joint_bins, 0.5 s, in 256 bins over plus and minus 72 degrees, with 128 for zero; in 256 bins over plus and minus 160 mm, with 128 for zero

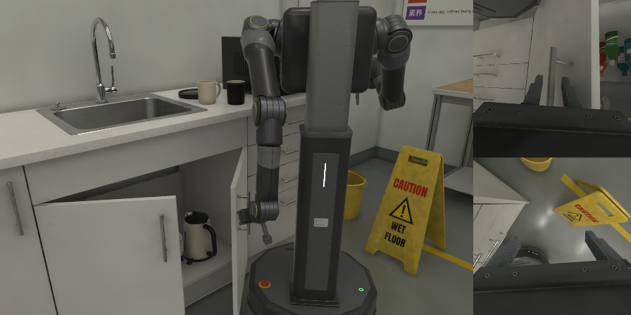R joints 35 18 87 14 -114 8, 589 -312 866, 13 -9 -99, -5 -100 8, 110. L joints -58 -3 43 4 65 7, -136 249 590, 74 31 -59, -39 92 0, 31. Torso joints 697. Camera -1280 169 1246, 93 10 -35, 10 -100 -1

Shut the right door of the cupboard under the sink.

128 128 128 128 128 128 255 128 128 129 128 128 128 0 128
